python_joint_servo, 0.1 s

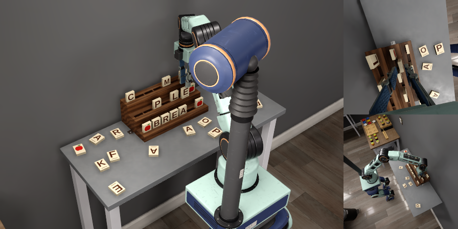R joints 12 42 -16 74 12 66 61, 585 -213 161, 0 0 -100, -100 -2 0, 26. Torso joints 383. Base. Camera -667 789 1245, 63 -47 -62, -59 -80 0
arm.servo_j([0.201, 0.732, -0.276, 1.286, 0.204, 1.151, 1.060])
arm.gripper.move(0.026)
torso.move(0.383)
base.move(0.000, 0.000, 0.000)

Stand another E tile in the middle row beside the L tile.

arm.servo_j([0.201, 0.734, -0.275, 1.289, 0.205, 1.145, 1.060])
